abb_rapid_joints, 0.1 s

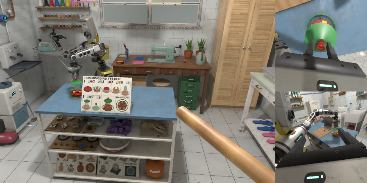R joints 60 26 3 98 -53 97 -25, 367 -153 446, -22 97 -7, 97 23 6, 110. L joints -35 120 21 79 -63 79 112, 437 494 176, 0 0 -100, 93 38 0, 38. Torso joints 364. Base. Camera 952 2350 880, -50 -76 -42, -84 55 0
T_ROB_R: MoveAbsJ [59.5,25.9,2.8,98.5,-53.5,97.2,-25.1], vmax, fine, tool0;
T_ROB_R: g_MoveTo 110.0;
T_ROB_L: MoveAbsJ [-35.0,119.6,20.8,78.8,-62.6,78.5,112.4], vmax, fine, tool0;
T_ROB_L: g_MoveTo 38.0;
Set_torso [364.5];
Set_base [0.0,0.0,0.0];

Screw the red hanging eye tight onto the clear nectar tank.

T_ROB_L: MoveAbsJ [-34.2,120.7,18.8,79.0,-61.1,77.5,137.5], vmax, fine, tool0;
